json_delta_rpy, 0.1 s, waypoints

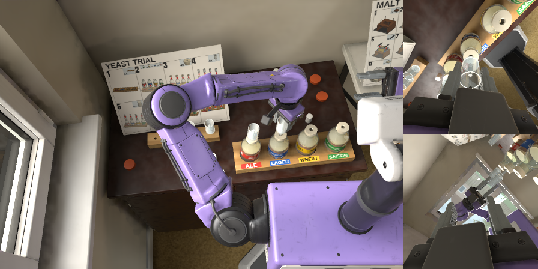R 491 -145 274, -1 100 0, -57 -1 -82, 57. L 401 89 233, 0 0 -100, -82 -58 0, 34. Base. Camera -134 226 1193, 46 10 -88, 1 -99 -11

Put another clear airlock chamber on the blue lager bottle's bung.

{"right": {"position": {"x": 0.2, "y": 0.0, "z": 0.2}}, "left": {"position": {"x": -0.3, "y": 0.3, "z": -8.1}, "rotation": {"roll": 0.2, "pitch": 0.0, "yaw": 0.1}, "grip": 0.26}}
